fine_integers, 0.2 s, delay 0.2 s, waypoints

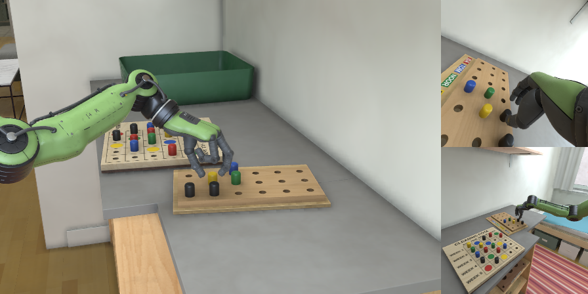R 512 -537 880, 11 -20 -97, 45 -86 22, 31, tips 15 24 124, 24 70 126, 7 69 125, -10 40 66. Base. Camera -211 -1211 1299, 70 63 -35, 66 -75 -1
51185,-53703,88023,28364,6984,811,3105,1459,2354,12443,2385,6976,12561,654,6943,12480,-990,3999,6570,0,0,0

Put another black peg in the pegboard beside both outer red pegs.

50958,-54265,87625,28334,7009,745,3130,1471,2338,12445,2383,6982,12559,671,7028,12474,-969,4033,6506,17,0,-6
